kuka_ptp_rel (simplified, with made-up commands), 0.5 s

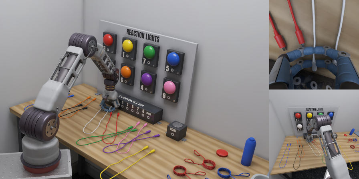R joints 38 44 90 0 46 -100, 800 -385 -5, 0 -1 -100, 47 88 0, 0, tips 18 -6 129, 18 6 129, -18 10 128, -18 -11 129. Torso joints 301. Base. Camera -925 -73 893, 89 -24 -39, -23 -97 8

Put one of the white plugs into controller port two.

PTP_REL {A1 -0.83, A2 -4.48, A3 2.32, A4 -0.06, A5 2.25, A6 11.10}
SET_index({index_x 0.0, index_y -0.2, index_z 1.4})
SET_middle({middle_x 0.0, middle_y -0.2, middle_z 1.0})
